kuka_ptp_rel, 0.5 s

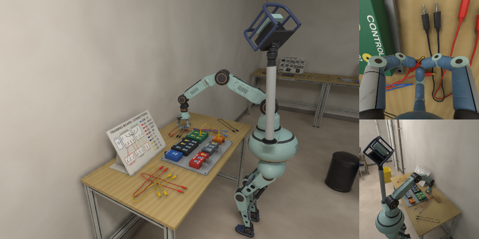R joints -13 50 73 3 55 41, 567 150 872, -8 5 -100, 87 -49 -10, 11, tips 0 -15 133, 11 7 132, -9 7 132. Torso joints 290. Base. Camera -272 1586 1661, 48 -78 -39, -85 -53 0

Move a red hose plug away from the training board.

PTP_REL {A1 6.61, A2 -6.55, A3 9.18, A4 0.05, A5 -4.31, A6 24.24}
GRIP(9.2)
